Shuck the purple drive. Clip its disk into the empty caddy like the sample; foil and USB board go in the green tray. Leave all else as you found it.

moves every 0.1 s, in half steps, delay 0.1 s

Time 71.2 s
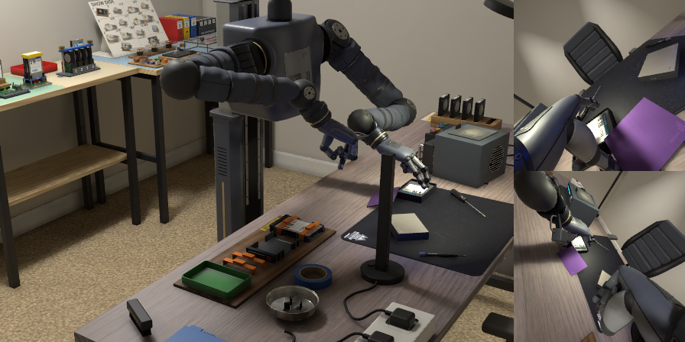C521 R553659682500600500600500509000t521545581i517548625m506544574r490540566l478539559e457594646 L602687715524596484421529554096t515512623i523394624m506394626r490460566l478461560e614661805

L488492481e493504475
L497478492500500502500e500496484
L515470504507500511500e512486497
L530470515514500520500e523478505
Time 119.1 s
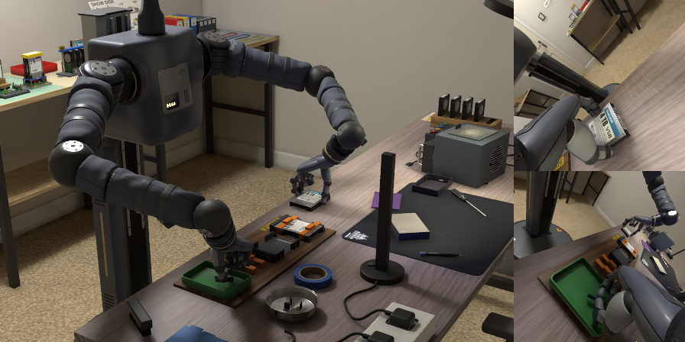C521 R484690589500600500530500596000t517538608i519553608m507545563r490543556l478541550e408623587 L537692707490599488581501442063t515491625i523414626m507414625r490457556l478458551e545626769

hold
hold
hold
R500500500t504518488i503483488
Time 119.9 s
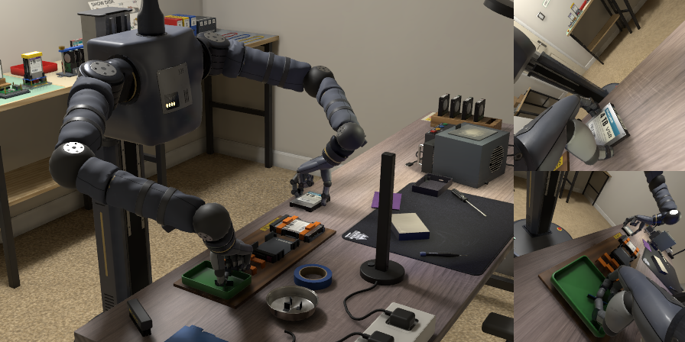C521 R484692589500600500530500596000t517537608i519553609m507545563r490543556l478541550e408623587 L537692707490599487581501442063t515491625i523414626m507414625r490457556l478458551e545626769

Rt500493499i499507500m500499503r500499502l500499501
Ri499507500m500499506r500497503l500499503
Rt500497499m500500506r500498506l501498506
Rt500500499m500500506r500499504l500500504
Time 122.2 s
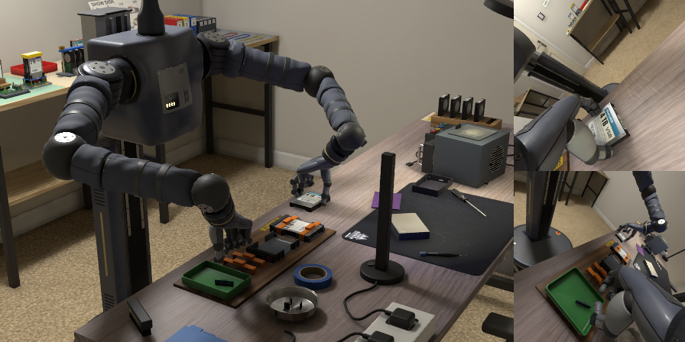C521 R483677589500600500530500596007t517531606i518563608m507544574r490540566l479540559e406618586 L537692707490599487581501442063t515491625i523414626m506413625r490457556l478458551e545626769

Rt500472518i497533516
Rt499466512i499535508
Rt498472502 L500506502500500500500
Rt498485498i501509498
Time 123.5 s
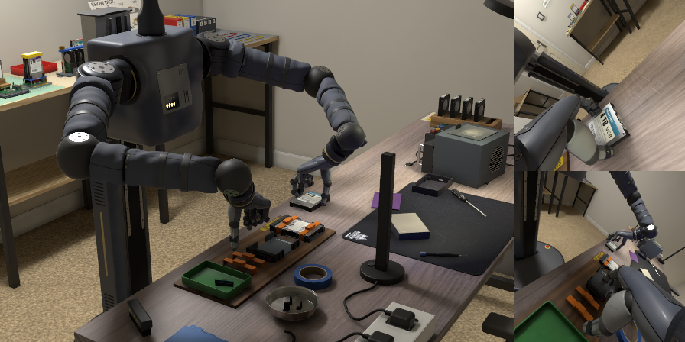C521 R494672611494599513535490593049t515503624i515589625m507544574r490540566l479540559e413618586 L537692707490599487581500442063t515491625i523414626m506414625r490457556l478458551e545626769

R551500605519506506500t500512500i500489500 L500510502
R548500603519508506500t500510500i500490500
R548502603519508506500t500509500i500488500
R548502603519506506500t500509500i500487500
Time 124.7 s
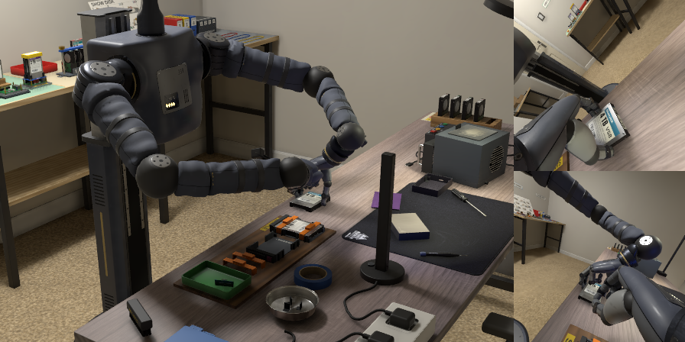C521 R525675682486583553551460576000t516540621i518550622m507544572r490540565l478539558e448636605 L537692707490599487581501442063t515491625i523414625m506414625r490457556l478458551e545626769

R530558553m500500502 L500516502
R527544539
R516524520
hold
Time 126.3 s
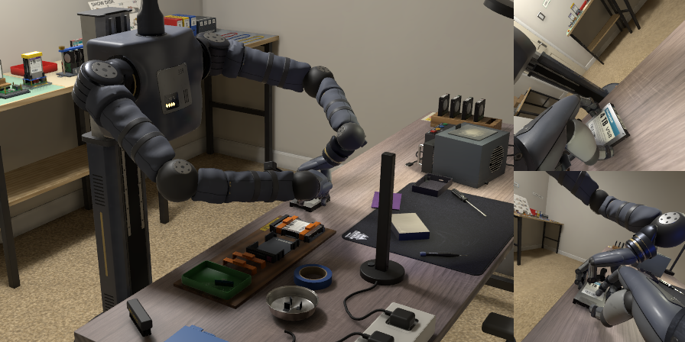C521 R531686693486583554551459575008t515530624i515563625m506544574r490540566l478539560e457644617 L537692707490599487581501442063t515491625i523414625m506414625r490457556l478458551e545626769

R501520506500504500500
R503518506500504500500
R502516504
R502514504
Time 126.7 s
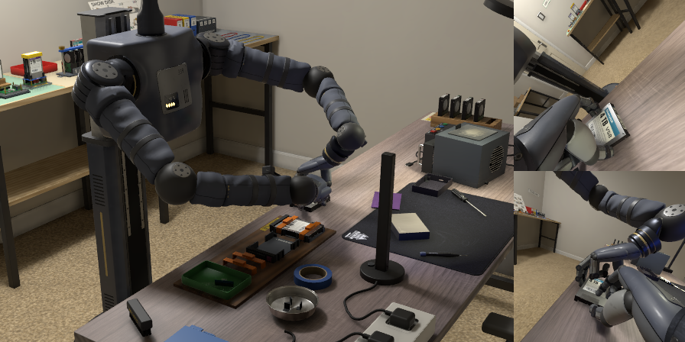C521 R531690694488583555554459574008t515530624i515563625m506544574r490540566l478539560e456645617 L537692707490599487581501442063t515491625i523414625m506414625r490457556l478458551e545626769

R504508504
R507506505
R507506507
R507506507
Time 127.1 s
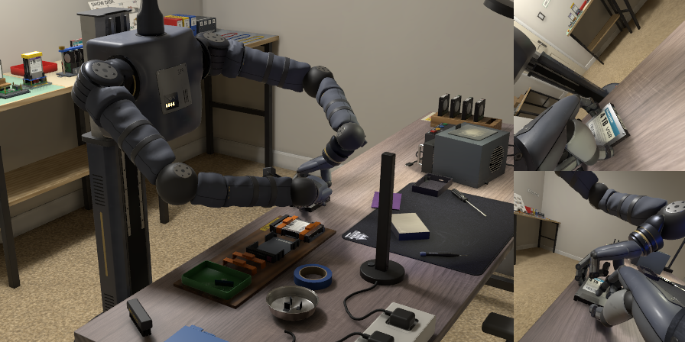C521 R532691695488583555553459574008t515530624i516562625m506544574r490540566l478539560e457646619 L537692707490599487581501442063t515491625i523414625m506414625r490457556l478458551e545626769

R507506505t499500500
R507508507i499501501
Ri499501501
Rt497502500i499501500
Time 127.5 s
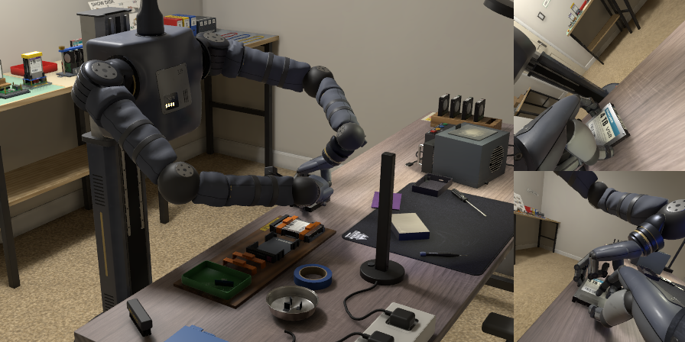C521 R533691695488583555554459574010t517528625i515563626m506544574r490540566l478539560e458646620 L537692707490599488581501442063t515491625i523414625m506414625r490457556l478458551e545626769

R503508506t497503500
Rt496503500
Rt496504500i500500499
Ri500499500
Rt495504499
R503506506t495504499
R503504506
R503502506t495505498
R505500505
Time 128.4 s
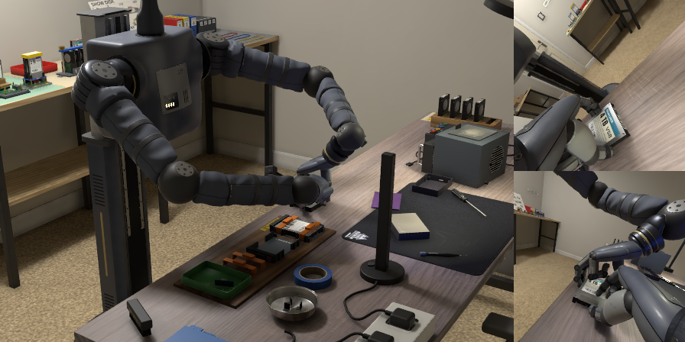C521 R532691695488583554554459574010t516528625i515563626m506544574r490540566l478539560e458646619 L537692707490599487581501442063t515491625i523414625m506414625r490457556l478458551e545626769

R504498504
R504496504t496507498
R504494504t497508498
R504492502t498509498
R506492501
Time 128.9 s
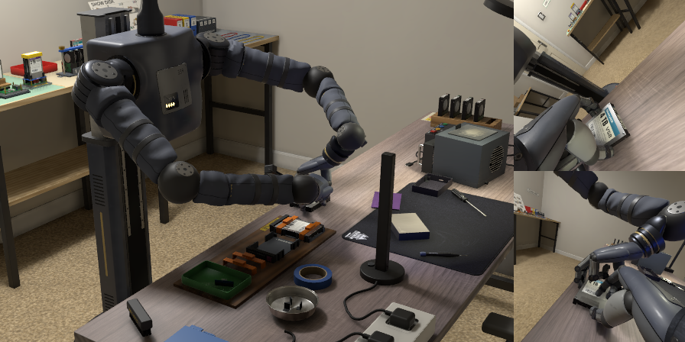C521 R532690696488583555554459574011t513527625i515563626m506544574r490540566l478539560e458645619 L537692707490599487582501442063t515491625i523414625m506414625r490457556l478458551e545626769

R506492501t500510498
Rt500511498i500501500
R504494502t501511498
R504494504t501511498
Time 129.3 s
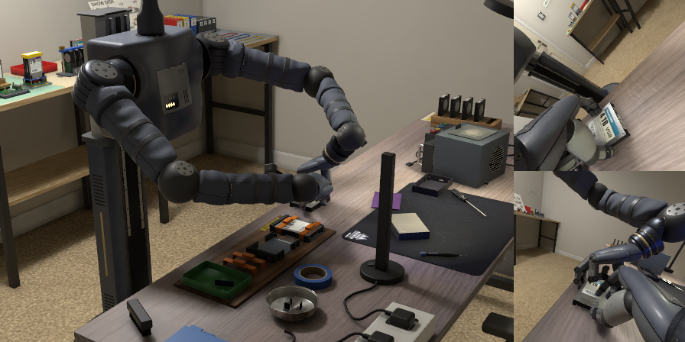C521 R532689696488583555554459574011t512527625i515563626m506544574r490540566l478539560e458645619 L537692707490599487582501442063t515491625i523414625m506414625r490457556l478458551e545626769

Rt502511497
Rt502512497
Rt503512497
Rt502508498i500495500
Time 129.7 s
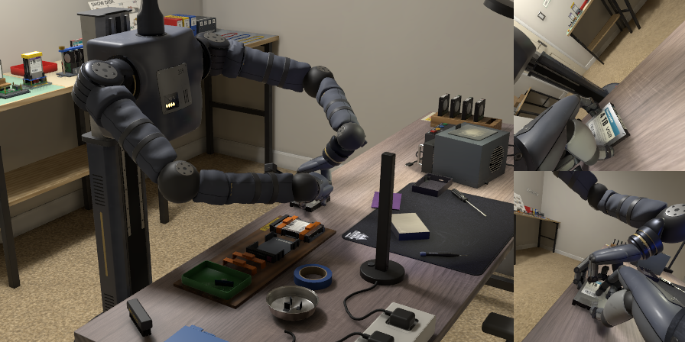C521 R532689696488583555554459574010t513528625i515563626m506544574r490540566l478539560e458645619 L537692707490599487582501442063t515491625i523414625m506413625r490457556l478458551e545626769

R502496502t502504499
Rt502503500i501494500
R502498500t502503500i501494500
R502500498t501503500i501494500
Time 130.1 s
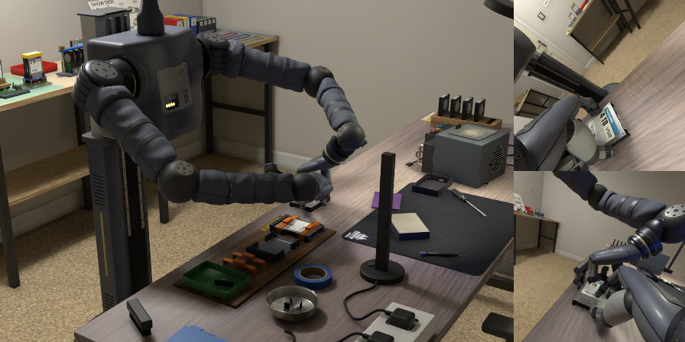C521 R532689695488583555554459574008t514528625i516558626m506544574r490540566l478539560e457645618 L537692707490599487582501442063t515491625i523414625m506413625r490457556l478458551e545626769

R500502496t501503499i501494499
R500502496t501507498i500497498l501500499
Rt501511497i501494497m500500497r500500497l501501498
Rt501510498i501495498l501500497
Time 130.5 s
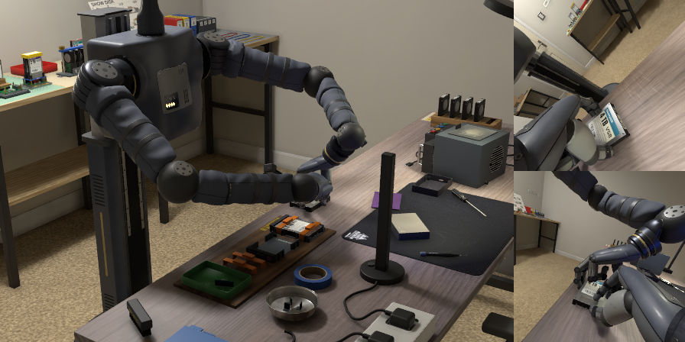C521 R532689695488583555554459574002t515531624i517551625m506544574r490540566l478539560e457645618 L537692707490599487582501442063t515491625i523414625m506414625r490457556l478458551e545626769

Rt500506499i500497499m500500497r500500497l501500497
Rm500500497r500500497
Rm500500497r500500497l500500498
Rt501505499m500500497r500500497l500500498
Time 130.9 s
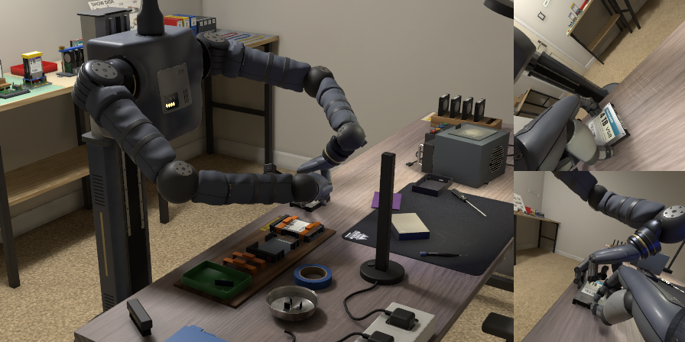C521 R532689695488583555554459574000t515534624i517550624m506544571r490540563l479539557e457645618 L537692707490599487582501442063t515491625i523414625m506414625r490457556l478458551e545626769

Rt501504499i500498500m500500497r500501498l500501498
Rt501503499i500499500m500500499
R502500500l500501500
R502498500t500504499i500498499
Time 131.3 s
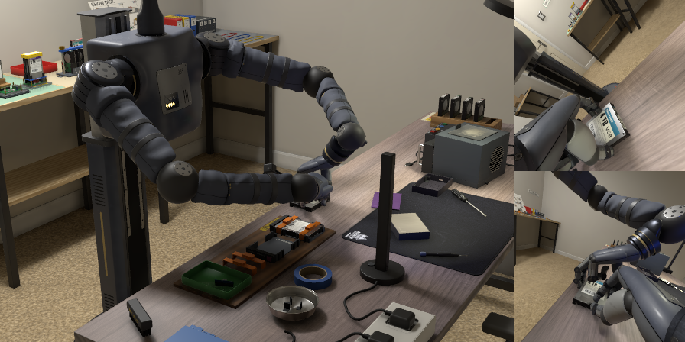C521 R532689695488583555554459574000t515533624i517550625m506544567r490541560l479540554e457645618 L537692707490599487582501442063t515491625i523414625m506414625r490457556l478458551e545626769

R500494500
R500490498
R500490496t501504499r500501500
R497486492i500498499
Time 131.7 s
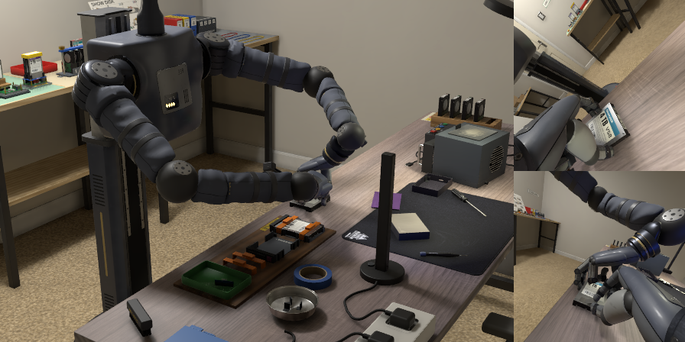C521 R532687695488583555554459574000t515534624i517551625m506544567r490541560l478540554e457644617 L537692707490599487582501442063t515491625i523414625m506414625r490457556l478458551e545626769

R495484489
R492482487i500499500m500500501
R493484489i500499500
R497490492t500502501i500500501m500500507r500499506l501499505
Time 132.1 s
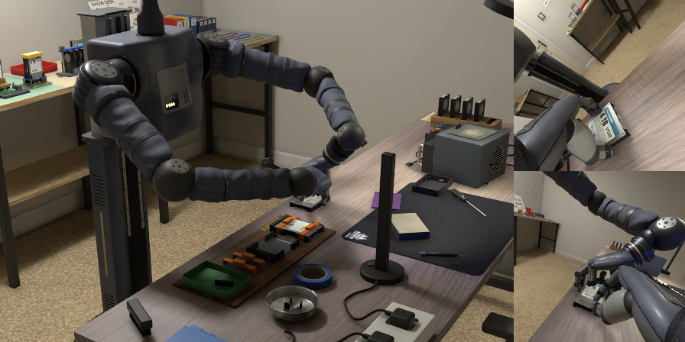C521 R530684692488583555554459574000t515537623i517550624m506544567r490542560l478540554e455642614 L537692707490599487581501442063t515491625i523414625m506414625r490457556l478458551e545626769

hold
Rt500503501r500499505l500499504
Rt500505500 L502500500500500500500
Rt500505500
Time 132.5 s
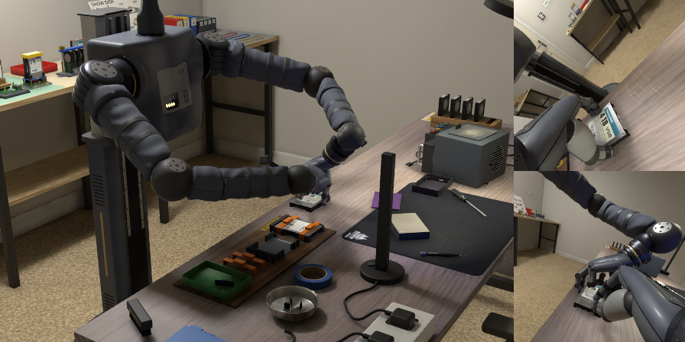C521 R530682691488583555554459574000t515538625i517551625m506544574r490540566l479539559e455641613 L537692707490599487581501442063t515491625i523414625m506414625r490457556l478458551e545626769

Rt500505499i501495499m500500499r500500499 Li497532494
Rt500506498i501493498m500500497r500500497l501500498
Rl501500497
R500500500t500505498i500497499m500500497r500500497
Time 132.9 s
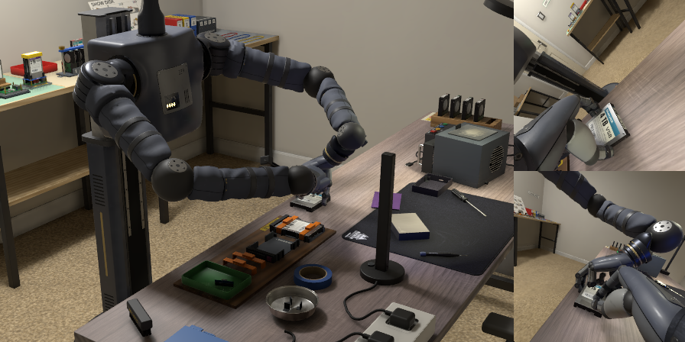C521 R530682691488583555554459574000t515539625i517550625m506544573r490540565l479539559e455641613 L537692707490599487582500442063t515491625i523414625m506414625r490457556l478458551e545626769

Rr500501498l500501499
hold
Rt501506499i501496499l500500499
Rm500500499l500500499
Rt501505498i501497499
Rt500504498i500497499
Rt500505498
hold
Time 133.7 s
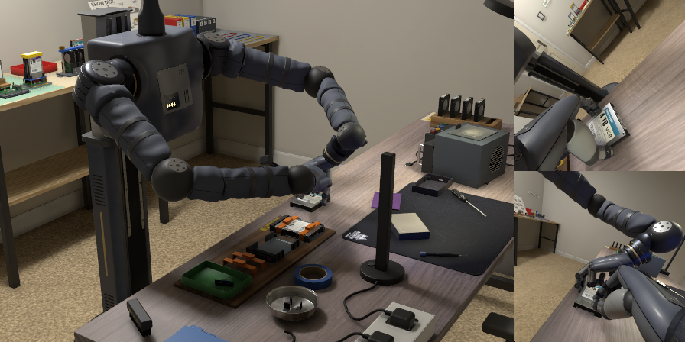C521 R530682691488583555554459574000t515540624i517551626m506544569r490541562l479540556e455641613 L537692707490599487581500442063t515491625i523414625m506414625r490457556l478458551e545626769

Rr499500499
R498500502m500500499
Rt500504498r500500499l500500499
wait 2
Rt501504499i501496499
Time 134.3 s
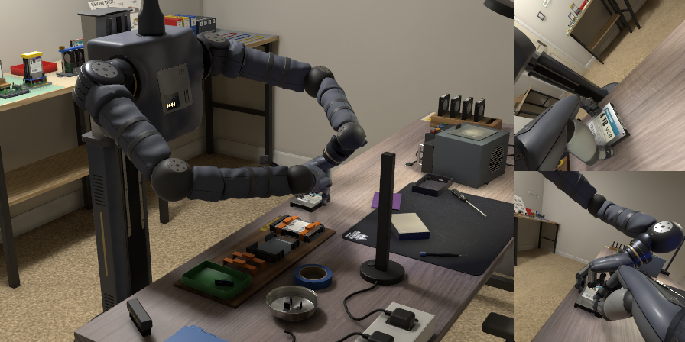C521 R530682692488583555554459574000t514540624i517551626m506544568r490541561l478540555e455641613 L537692707490599487581500442063t515491625i523414625m506414625r490457556l478458551e545626769

hold
R495494495 L500500500
R487470477 L500496500
R481446456 L500492500
R478440434497504494500 L500488500
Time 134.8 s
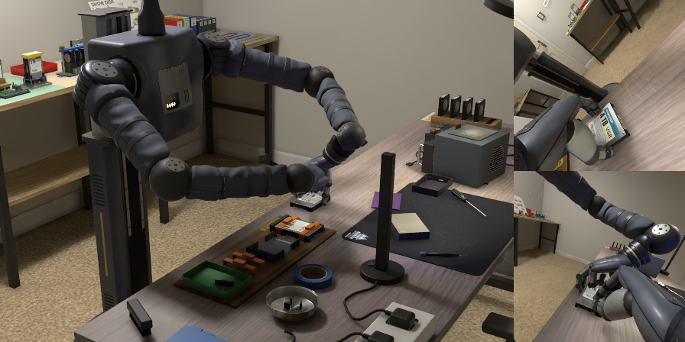C521 R528680690488583555554459574000t515539624i517551625m506544568r490541561l478540555e453640611 L537692707490599487581501442063t515491625i523414625m506414625r490457556l478458551e545626769

R480448418494508487500 L498484498
R485460403494512481500 L498474496496496502500
R489468393491514477500 L499464494491490505500
R491472388491514475500 L499460490489488507500
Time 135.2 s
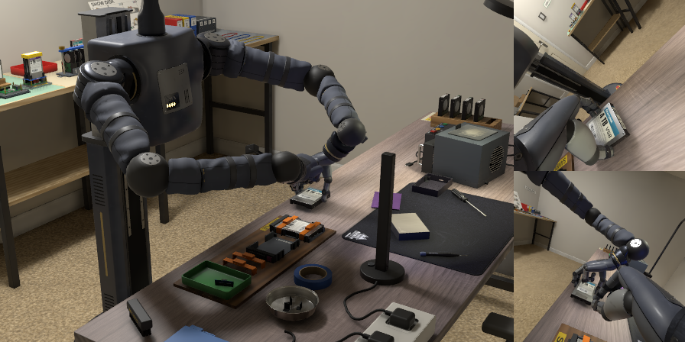C521 R525668672499585552554456572000t515539624i517551625m506544568r490541561l478540555e442633599 L537689706490598486582501443063t515491625i523414625m506414625r490457556l478458551e545625770

R491474388491514473500i500497499 L496460484489486505500
R491476388489514473500i501497499 L491466475492476503500
R491478388489516473500t500504499 L484472468496468502500
R491486388489516475500t500504498i501498499 L479480458498462500500e500496504
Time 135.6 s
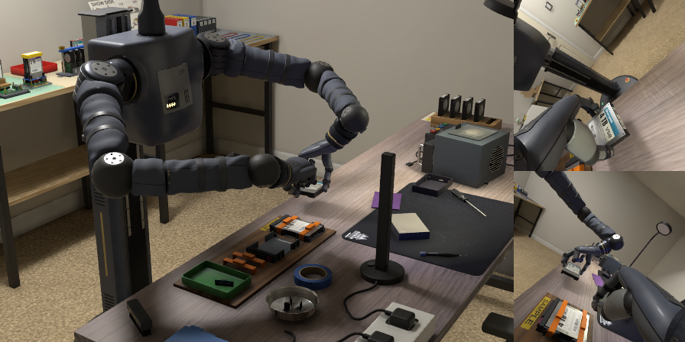C521 R524662646522587544553451570000t515539624i517550625m506544568r490541561l478540555e426630592 L536680702489597477589500454063t515491625i523414625m506414625r490457556l478458551e545623773

R493496386489516473500t500503498i500500499 L476484452500458500500e502494498
R495508388487516473500t500503499m500500501r500500501l501500501 L478486450500458500500
R497520388487518473500t500505499i500500499 L476486450498458500500
R497528390487518471500 L476486450498458500500
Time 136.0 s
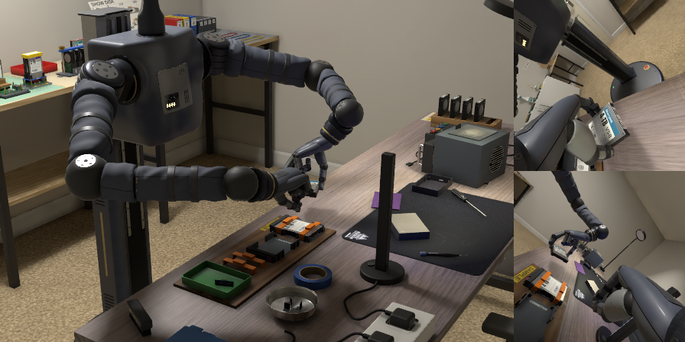C521 R524661621545583532551446568000t515538624i518549625m506544568r490541561l478540555e414631590 L532677692496597475599500484063t515491625i523414625m506414625r490457556l478458551e545623773

R497532392485516472500t500505498i500501500 L476486450500458500500
R497534392485516472500t500504498 L476488448500458500500
R498532402487516475500 L476488448498456500500e503494490
R499520444492510485500 L476488450498456500500e503492490
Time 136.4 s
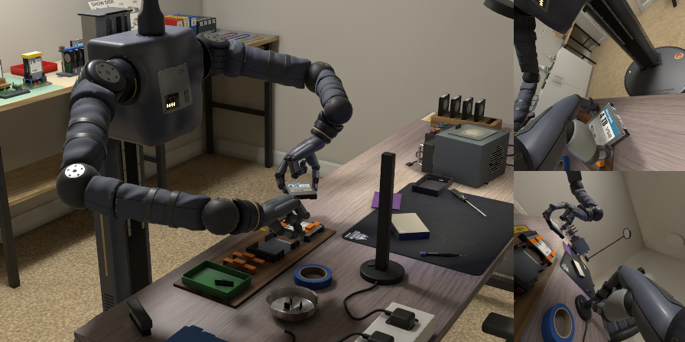C521 R524667596565574517547443567000t515538624i518549625m506544569r490541562l479540556e409637592 L527674681505597475599499516063t515491625i523414625m506414625r490457556l478458551e545623771

R500504486r500500499 L476488450500458500500e502494486
R500498502498500500500m500500499l500500499 L474492451500458500500e503492477
L474494451500458500500
L473494445500458500500
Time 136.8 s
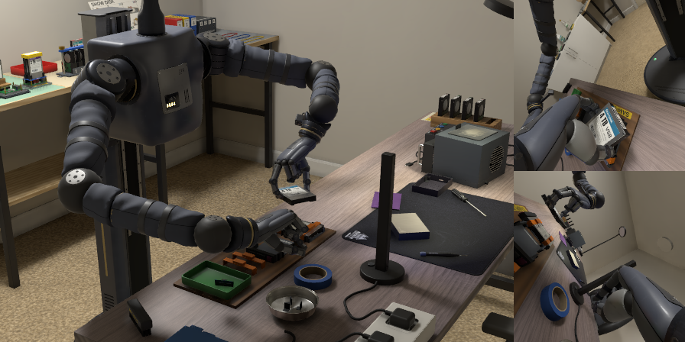C521 R524670588571570512546442567000t514537624i518549625m506544569r490541561l479540555e409640593 L522672670513597478588499547063t515491625i523414625m506414625r490457556l478458551e546622767

L471496441500458500500
L471500439500456500500
L471502439500456500500
L471504439498458500500
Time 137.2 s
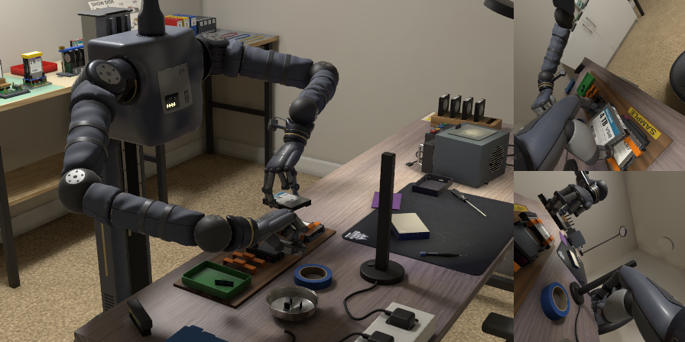C521 R524670588571570512546442567000t514537624i518549625m506544568r490541561l479540555e409640593 L516672657519597484568499573063t515491625i523414625m506414625r490457556l478458551e546620757

L471506439500458500500
L471506439500456500500
L470506437500456500500
L471506439500456500500
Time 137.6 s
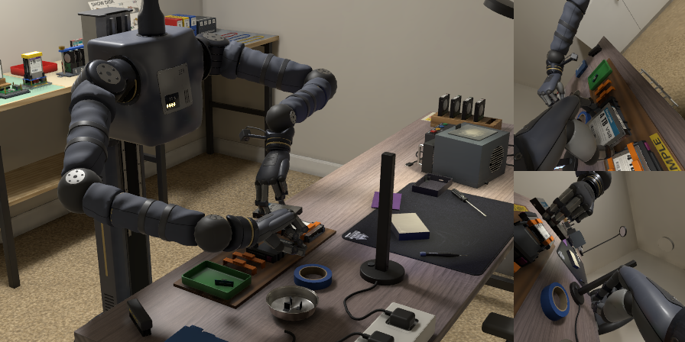C521 R524670588571570512546442567000t514537624i518549625m506544568r490541561l479540555e409639593 L510673643523597490541499591063t515491625i523414625m506414625r490457556l478458551e543623742

L471506439500456500500
Ri500502500 L471508439500456500500t505441478m500531491e456512421
L471508439500458500500e450508419
L471506439500458498500e442508420
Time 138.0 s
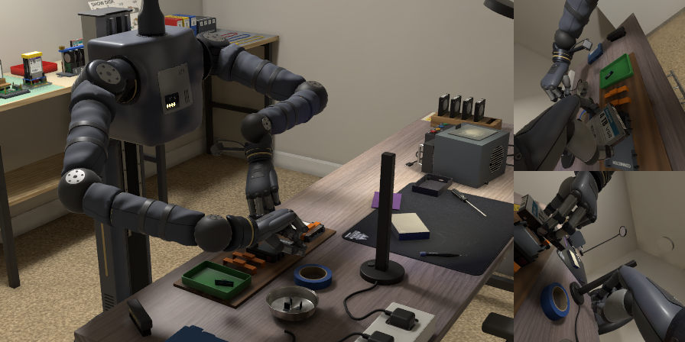C521 R524670588571570512546442567000t514537624i518549625m506544568r490541561l479540555e409639593 L503675629524597499509499600063t515491625i523414625m506414625r490457556l478458551e535627724

L473506445500460500500e441508428
Ri500502500 L484504468500476500500
Rt500504499i500502500 L495500493
Ri500502500
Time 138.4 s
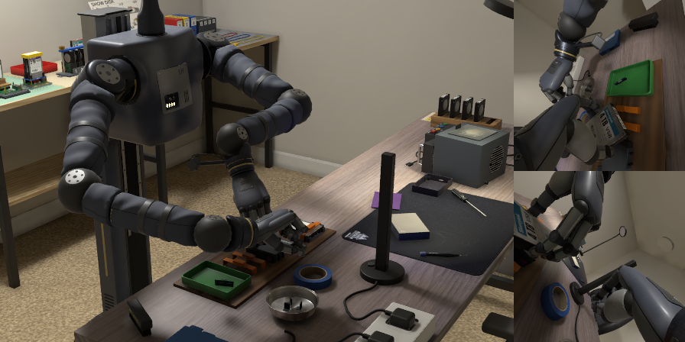C521 R524670588571570512546442567000t515537624i518549625m506544568r490541561l479540555e409639593 L498676618524597506483498598063t515491625i523414625m507414625r490457556l478458551e524628710

Ri500502500
Ri500502500
Ri500502500
Rt500503498i500502500 B500500495
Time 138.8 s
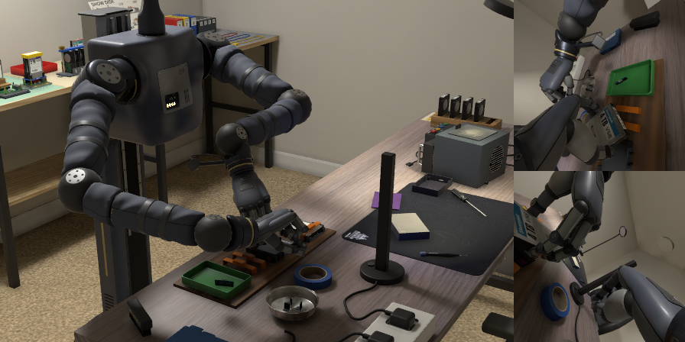C521 R524670588571570512546442567000t514537624i518549625m506544568r490541561l479540555e409639593 L498676619524597505483499598063t515491625i523414625m507414625r490457556l478458551e524628710

Ri500502500 B500500482
R498500500i500502500 L498498500 B500500464
R496500496i500502500 L496498496 B500500449
Rt500504499i500502500 L494498497 B500500439
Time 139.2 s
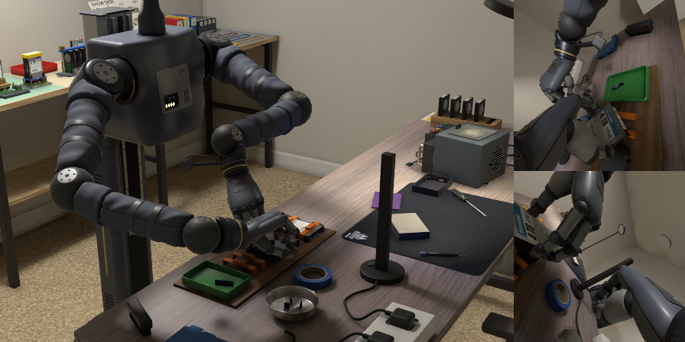C521 R517670583571570508550442565000t514537623i518549625m506544568r490541561l479540555e402639594 L493676615524597504488499599063t515491625i523414625m507414625r490457556l478458551e523628705

R496498498i500502500 B500500435
Ri500502500 B500500437
Ri500502500 B500500444
Ri500502500 B500500455
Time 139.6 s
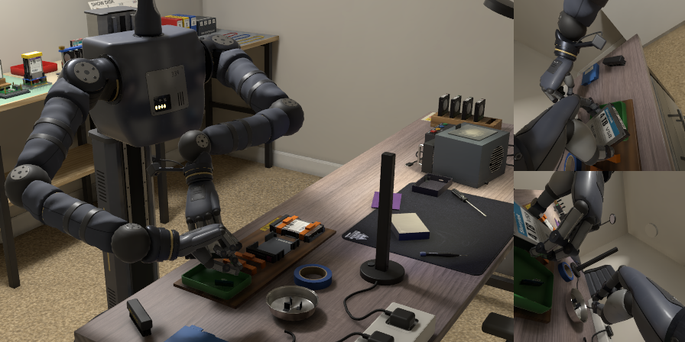C521 R487670567571570494561442554000t514537623i518548625m506544568r490541561l479540555e377639600 L469676603525597499507499600063t515491625i523414625m507414625r490457556l478458551e517628685

R502500502i500502500 B500500470
R504500502i500502500 B500500487
R506500503i500502500 L506498501
Ri500502500
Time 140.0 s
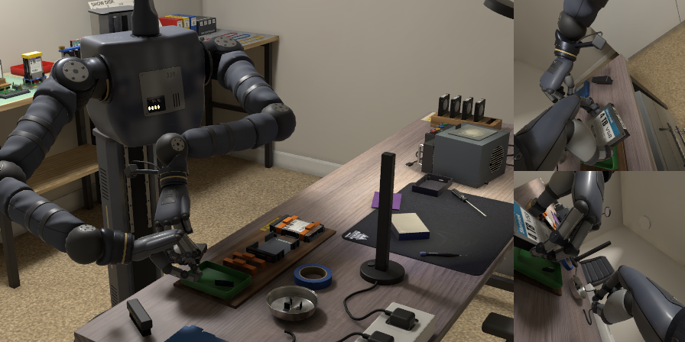C521 R471670561571570487566442547000t514537623i518548625m506544568r490541561l479540555e365639605 L457676598525597497517499599063t515491625i523414625m507414625r490457556l478458551e512628676

Ri500502500
Ri500502500
Ri500502500
R500498500i500502500
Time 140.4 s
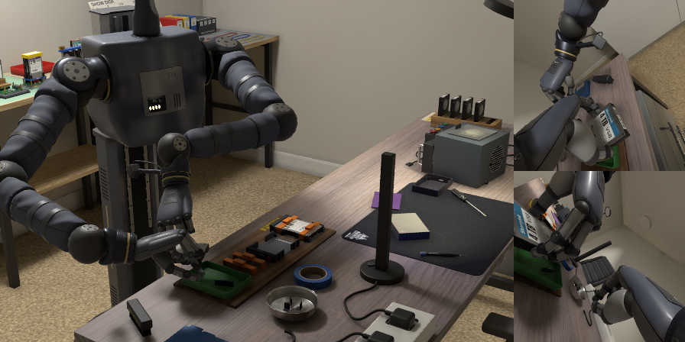C521 R472670561570570487566442548000t514537623i519548625m506544568r490541561l479540555e366639605 L458676599524597497517499599063t515491625i523414625m507414625r490457556l478458551e513628676

Ri500502500
Ri500502500
Ri500502500
Ri500502500 L500498500500500502500
Ri500502500 L504504502501500512500
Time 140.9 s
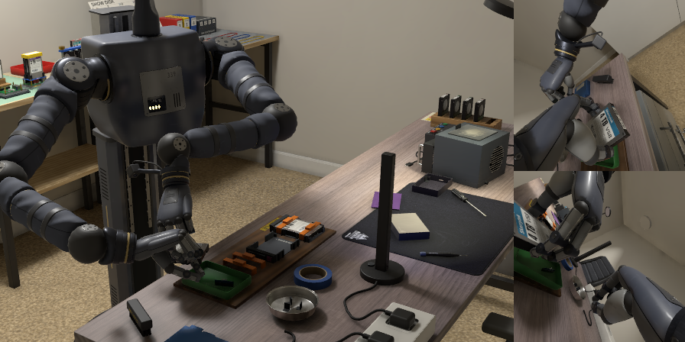C521 R472670561570570487566442548000t514537623i519548625m506544568r490541561l479540555e366639605 L458676599524597497517499599063t515491625i523414625m507414625r490457556l478458551e513628676

Ri500502500 L510510501503500524500
L510514501504500530500
L512514501504500530500
L512508501504500530500
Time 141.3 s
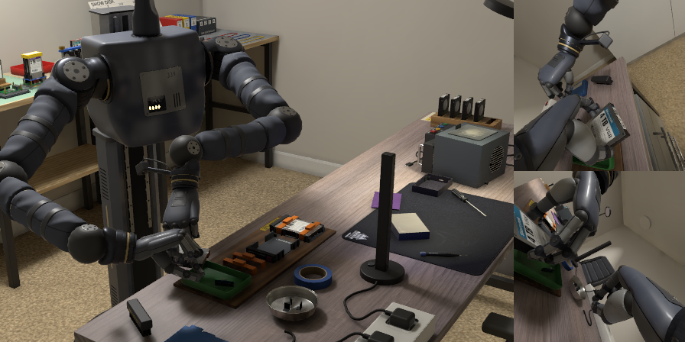C521 R472670561570570487566442548000t514537623i519548625m506544568r490541561l479540555e366639605 L459679599509600499517499599063t515491625i523414625m507414625r490457556l478458551e517632680

L510502501506500530500
L512498499506500530500
L514496498506500530500
L514494498505500528500
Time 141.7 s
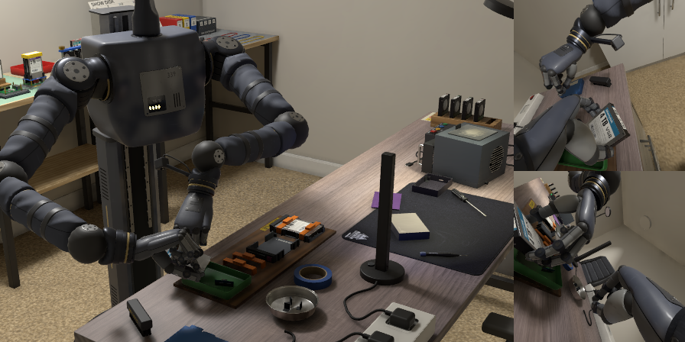C521 R472670561570570487566442548000t514537623i519548625m506544568r490541561l479540555e366639605 L461680599487599502517500599063t515491625i523414625m507414625r490457556l478458551e521637685

L514494498505500528500
L514492496503500528500
L514494498505500528500
L516494498505500528500
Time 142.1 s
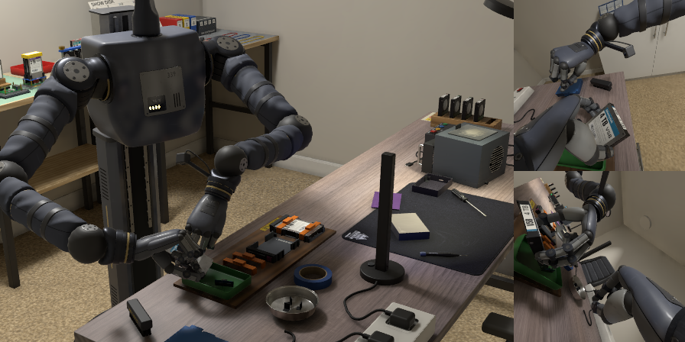C521 R472670561570570487566442548000t514537623i519548625m506544568r490541561l479540555e366639605 L463678598466594506517500598063t515491625i523414625m507414625r490457556l478458551e524640689

L516494498506500530500
L516494498506500530500
L516494498505500528500
L516496498505500528500
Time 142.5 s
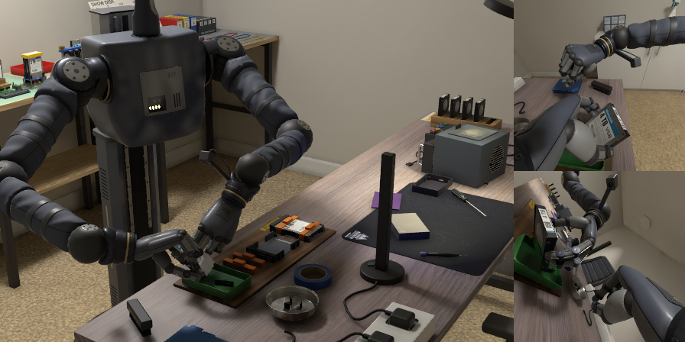C521 R472670561570570487566442548000t514537623i519548625m506544568r490541561l479540555e366639605 L465677598446583510517500598063t514491625i523414625m507414625r490457556l478458551e524644692

L516496498505500528500
L516494498505500528500
Rt500504499 L516494496505500528500
L510498499502500518500
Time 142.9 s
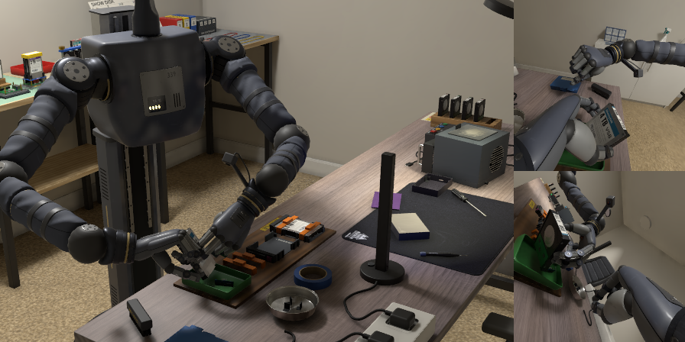C521 R472670561570570487566442548000t514537623i519548625m506544568r490541561l479540555e366639605 L468675597429570513517500598063t514491625i523414625m507414625r490457556l478458551e522648693

L502498500
hold
Lt507441477
hold
hold
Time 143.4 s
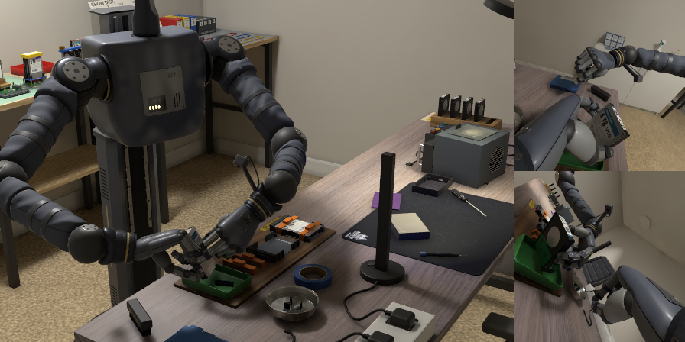C521 R472670561570570487566442548000t514537623i519548625m506544568r490541561l479540555e366639605 L469675597424564513517500598063t514491625i523414625m507414625r490457556l478458551e520649693

hold
hold
L500498502
L500498504502500500500
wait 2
L500500500
